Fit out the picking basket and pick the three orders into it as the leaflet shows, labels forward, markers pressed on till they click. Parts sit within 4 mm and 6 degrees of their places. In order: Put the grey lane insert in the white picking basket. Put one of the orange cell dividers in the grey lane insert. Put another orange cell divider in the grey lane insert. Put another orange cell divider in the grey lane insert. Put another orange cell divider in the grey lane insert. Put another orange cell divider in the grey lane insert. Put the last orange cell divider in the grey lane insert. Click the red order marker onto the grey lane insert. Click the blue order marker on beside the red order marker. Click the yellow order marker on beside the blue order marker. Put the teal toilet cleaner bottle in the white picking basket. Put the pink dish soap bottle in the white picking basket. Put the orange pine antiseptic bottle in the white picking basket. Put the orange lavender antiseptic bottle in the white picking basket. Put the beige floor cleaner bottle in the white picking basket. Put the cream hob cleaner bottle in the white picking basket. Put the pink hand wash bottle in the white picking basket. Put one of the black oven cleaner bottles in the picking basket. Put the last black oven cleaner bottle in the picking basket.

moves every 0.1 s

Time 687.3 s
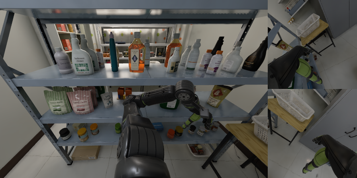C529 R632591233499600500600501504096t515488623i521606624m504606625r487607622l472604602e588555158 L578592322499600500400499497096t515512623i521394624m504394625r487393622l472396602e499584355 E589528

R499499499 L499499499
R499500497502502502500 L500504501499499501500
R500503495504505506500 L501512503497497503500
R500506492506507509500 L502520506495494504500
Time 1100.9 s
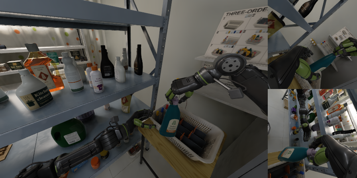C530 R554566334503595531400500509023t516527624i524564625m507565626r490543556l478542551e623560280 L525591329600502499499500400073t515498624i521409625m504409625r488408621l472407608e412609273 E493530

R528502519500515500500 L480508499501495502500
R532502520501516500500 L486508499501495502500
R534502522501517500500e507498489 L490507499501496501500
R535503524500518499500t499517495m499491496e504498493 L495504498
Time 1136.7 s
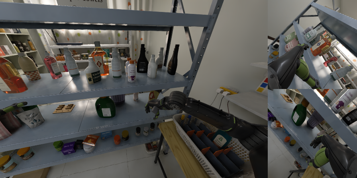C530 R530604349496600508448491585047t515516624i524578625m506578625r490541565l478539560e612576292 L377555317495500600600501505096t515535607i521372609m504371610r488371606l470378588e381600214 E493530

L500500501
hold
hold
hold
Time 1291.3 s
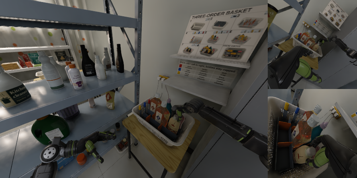C530 R582628367505600498493502600050t515515624i524579625m506579625r490541563l479539558e620583278 L472613305592526470468504405094t515508624i520401626m504398625r488397622l472398604e425635229 E493530

R498482499r500500502l500500501e502492502
R498475499l500500501
R498474499
R499480499r500499501
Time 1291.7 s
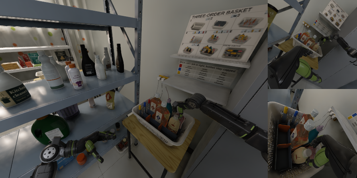C530 R581619367505600499493502600049t515515624i524579625m506579625r490541565l479539559e621579279 L472612305592526470468504405094t515508624i520401626m504398625r488397622l472398604e424635229 E493530

R499491499
R499497499
hold
hold
hold
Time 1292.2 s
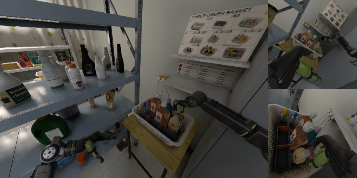C530 R581617367505600499493502600049t515515624i524579625m506579625r490540566l479539560e621578279 L472612305592526470468504405094t515508624i520401626m504398625r488397622l472398604e424635229 E493530

R495492497501499500500 L498490507500496500500
R488486495501497500500 L496479515500491500500e504500511
R478486492501494501500 L495470521501488499500
R470490489501492502500 L495466525501486499500
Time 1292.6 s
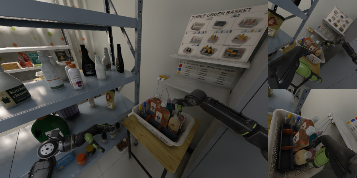C530 R575613364504600500486500599049t515515624i524579625m506579625r490540566l479539560e621578279 L471603313595526483481504402094t515508624i520401626m504398625r488397622l472398604e425634234 E493530

R465492487502491501500 L495463528501485499500
R464492486502491501500 L495463528501485499500
R464492486501491502500 L496464527501485499500
R464492486502490502500 L496464527501485499500e506492529
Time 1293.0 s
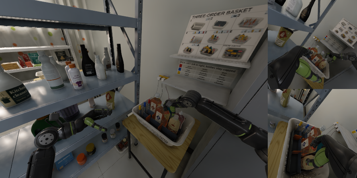C530 R559610359502600503473497596049t515515624i524579625m506579625r490540566l479539560e619579281 L469587327597525505504505400094t515508624i520401626m504398625r488397622l472398604e425632245 E493530

R463492486502490501500 L496463527501484499500i501497499e508490532
R464492486502490501500 L496463527501484499500e497486531
R464492486501490502500 L496463527501485499500e491483531
R464492486501491502500 L495463527501485500500e498481533
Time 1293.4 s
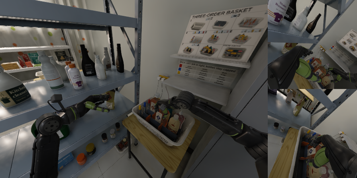C530 R543607353499600506459494591049t515515624i524579625m506579625r490540566l479539560e615581286 L468571341593524528527506404094t515508624i521401626m504398625r488397622l472398604e425626259 E493530

R465493487502491501500 L496464527501485500500e504480533
R469494489502492501500 L497466525501485499500e497478529
R476495490501493501500 L498472520501488499500e495481524
R482495492501495501500 L498479514501491500500e501486518
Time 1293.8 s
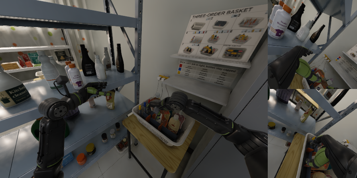C530 R531605349497600508449492585049t515515624i524579625m506579625r490540566l479539560e610583290 L466558352586523546545507411094t515508624i521401626m504398625r488397622l472398604e424617272 E493530

R490496495 L499488506500495500500
L500496501
hold
hold
hold
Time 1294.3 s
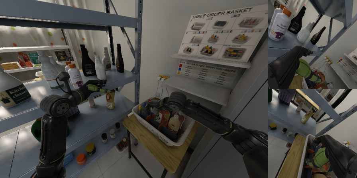C530 R530605348496600508448491585049t515515624i524579625m506579625r490540566l479539560e609583291 L466556353585523548548507412094t515508624i521401626m504398625r488397622l472398604e425615274 E493530

hold
R500500499
hold
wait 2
B501500496
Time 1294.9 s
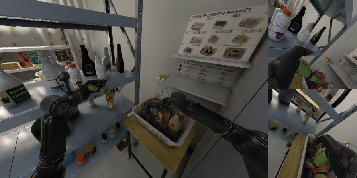C530 R530605348496600508448491585049t515515624i524579625m506579625r490540566l479539560e609583291 L466556353585523548548507412094t515508624i521401626m504398625r488397622l472398604e425615274 E493530

B506501484
L499499499 B512502468
B517502453
B521502443
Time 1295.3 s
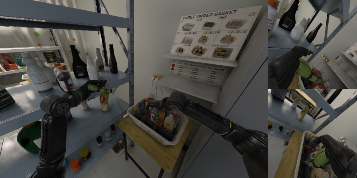C530 R530605349497600508448491585049t515515624i524579625m506579625r490540566l479539560e609583292 L466556354585523548548507412094t515508624i521401626m504398625r488397622l472398604e425615275 E493530

B524503435
B524503433
B523503435
B521502443
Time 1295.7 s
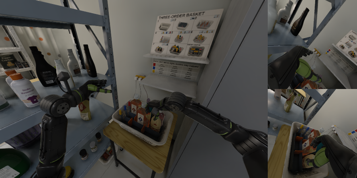C530 R530605348496600508448491585049t515515624i524579625m506579625r490540566l479539560e609583290 L466557353585523548548507412094t515508624i521401626m504398625r488397622l472398604e425615274 E493530

B517502454
B511501469
B505501486
hold
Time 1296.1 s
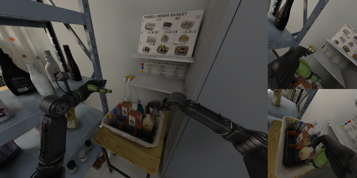C530 R530605347496600508448491585049t515515624i524579625m506579625r490540566l479539560e609583290 L466556353585523548548507412094t515508624i521401626m504398625r488397622l472398604e425615273 E493530

R499498498500500500500
hold
hold
hold
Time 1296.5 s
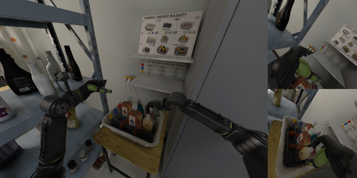C530 R530605348496600508448491585049t515515624i524579625m506579625r490540566l479539560e609583291 L466556353585523548548507412094t515508624i521401626m504398625r488397622l472398604e425615275 E493530

hold
hold
hold
L494495498501495499500t500489500i500504499m500509500r500510500l500507504
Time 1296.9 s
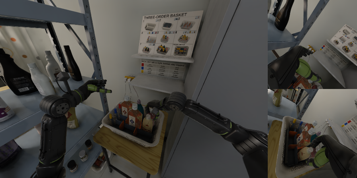C530 R530605348496600508448491585049t515515624i524579625m506579625r490540566l479539560e609583291 L466556353585523548548507412094t515508624i521401626m504398625r488397622l472398604e425615274 E493530

L487492498502490499500t500488500i500507499m500511500r500512500l500509504
L483489498502487499500t500495500i500508499m500510500r500510500l500508504e496498500
L481487498502484498500t500497500i500502499l500502501e491495501
L480486498503483497500t500497500m500500499l500501501e496496503
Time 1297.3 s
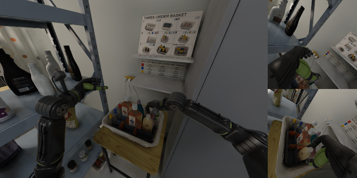C530 R530605348496600508448491585049t515515624i524579625m506579625r490540566l479539560e609583291 L459552354574520564564508423075t515499624i521409625m504409626r488409622l472407608e423614274 E493530

L479486498503483498500t500490500i500502500m500501499
L480486498503482498500t500497500m500501500
L481486498503482498500t500502500i500501500e501494507
L481486498503483498500e493490507
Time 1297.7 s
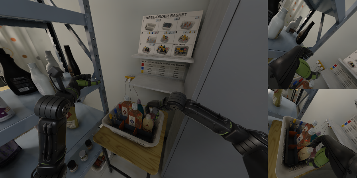C530 R530605348496600508448491585049t515515624i524579625m506579625r490540566l479539560e609583291 L449546354555514582582509444068t515493624i521410625m504410625r488409622l472408608e424612277 E493530

L480486499503483497500e497490508
L479487499503483497500
L480487499502483498500
L481486499502483498500e500487511
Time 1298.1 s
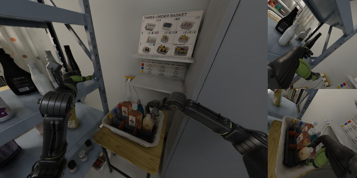C530 R530605348496600508448491585049t515515624i524579625m506579625r490540566l479539560e609583291 L440540354532509594594507467071t515496624i521410625m504410625r488409622l472408608e425608281 E493530

L482486499503482498500e493483510
L480486499503482498500e496484510
L479486500503483497500e503486511
L480487501503483497500e505487511
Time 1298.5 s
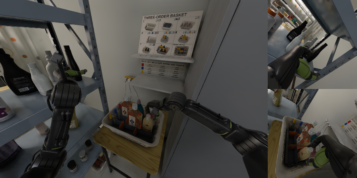C530 R530605348496600508448491585049t515515624i524579625m506579625r490540566l479539560e609583291 L430534355506504600600504494071t515496624i521410625m504410625r488409622l472408608e424601286 E493530

L480487503503483498500
L476486510502483498500
L473487518502485498500
L473491524502489499500
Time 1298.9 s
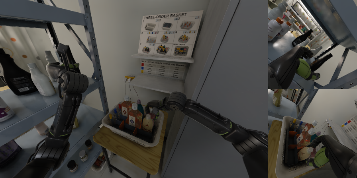C530 R530605348496600508448491585049t515515624i524579625m506579625r490540566l479539560e609583291 L419529360481501598598501519071t515496624i521410625m504410625r488409622l472408608e426594290 E493530

L475494528502493499500
L477496530501496499500e497485506
L479498532e496485505
L480499532e497485505
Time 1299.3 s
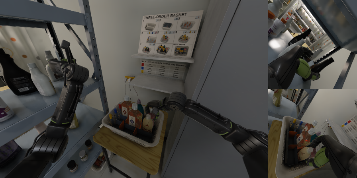C530 R530605348496600508448491585049t515515624i524579625m506579625r490540566l479539560e609583291 L408527374474500597597500526071t515496624i521410625m504410625r488409622l472408608e425588293 E493530

L480499533e498483506
L481499533e493478505
L481499532e493476505
L482499527e498479505
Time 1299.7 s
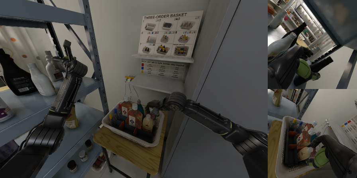C530 R530605348496600508448491585049t515515624i524579625m506579625r490540566l479539560e609583291 L400527389474500596596500526071t515496624i521410625m504410625r488409622l472408608e423579295 E493530

L486500521e502483505
L493499511
hold
hold
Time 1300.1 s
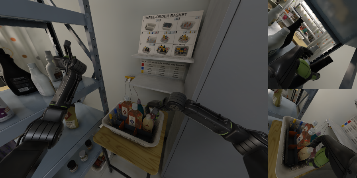C530 R530605348496600508448491585049t515515624i524579625m506579625r490540566l479539560e609583290 L396528395474500597597500526071t515496624i521410625m504410625r488409622l472408608e423575296 E493530

hold
hold
hold
L497499508500499500500
L494499517500498500500
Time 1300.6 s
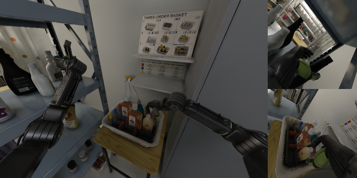C530 R530605348496600508448491585049t515515624i524579625m506579625r490540566l479539560e610583291 L396528397473500596596500527071t515496624i521410625m504410625r488409622l472408608e424573297 E493530

L494499521
L494499520
L495499518
L496499514
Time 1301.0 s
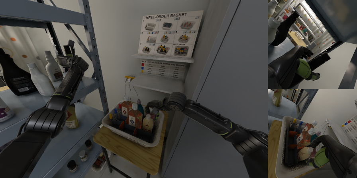C530 R530605348496600508448491585049t515515624i524579625m506579625r490540566l479539560e609583290 L393528407472500596596500528071t515496624i521410625m504410625r488409622l472408608e429562300 E493530

L497499506
L499498500
hold
hold
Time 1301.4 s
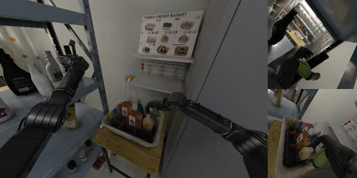C530 R530605348496600508448491585049t515515624i524579625m506579625r490540566l479539560e609583290 L393528409473500596596500527071t515496624i521410625m504410625r488409622l472408608e431558300 E493530

hold
hold
L500499497
L500499496
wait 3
Lt500495500i500505500m500505500r500505500l500508501
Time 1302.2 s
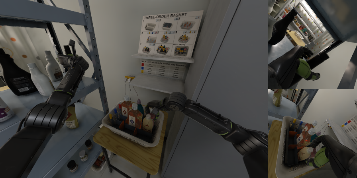C530 R530605348496600508448491585049t515515624i524579625m506579625r490540566l479539560e609583290 L393528409472500596596500528071t515496624i521410625m504410625r488409622l472408608e431559300 E493530

hold
Lt500495500i500505500m500505500r500505500l500507501
Lt500496500i500505500m500505500r500505500l500505500
Lt500496500i500505500m500505500r500505500l500505500
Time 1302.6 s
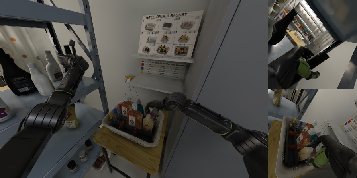C530 R530605348496600508448491585049t515515624i524579625m506579625r490540566l479539560e609583290 L393528409472500596596500528060t515491624i521416625m504416625r488415622l472417609e431559300 E493530

Lt500496500i500505500m500505500r500505500l500504500
Lt500496500i500505500m500505500r500505500l500505500
Lt500496500i500505500m500505500r500505500l500505500
Lt500496500i500505500m500505500r500505500l500504500
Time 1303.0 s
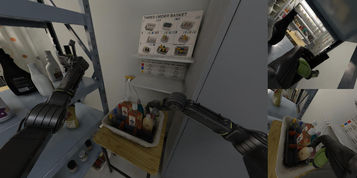C530 R530605348496600508448491585049t515515624i524579625m506579625r490540566l479539560e609583290 L393528409472500596596500528048t515486624i521422625m504423625r488422622l473424609e431559300 E493530

Lt500496500i500505500m500505500r500505500l500505500
Lt500496500i500505500m500505500r500505500l500505500
Lt500496500i500505500m499500500r500505500l500505500
Lt500495500i500505500m500499500r500505500l500499500
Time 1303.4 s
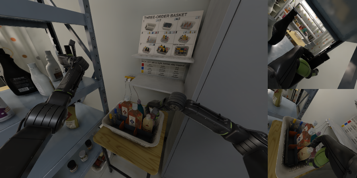C530 R530605348496600508448491585049t515515624i524579625m506579625r490540566l479539560e610583290 L393528409472500596596500528039t515481624i521428625m504427626r488427622l473429609e431558300 E493530

Lt500495500i500505500r499500500l500498500
Lt501495499i500502499m500503499r500501499l500501500
Lt501484497i500508498m500506499r500503499l500501500
Lt502475493i499514496m500508498r500505499
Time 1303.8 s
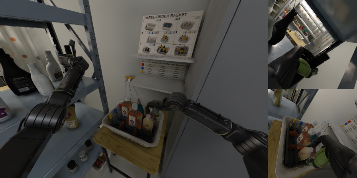C530 R530605348496600508448491585049t515515624i524579625m506579625r490540566l479539560e609583290 L392528409472500596596500528035t515479624i521429625m504428625r488427622l473428609e431558300 E493530

Lt502474492i499516496m500508498l500502500
L500499497t502474492i499517496m500509498r500505499
hold
L499497497r501506499
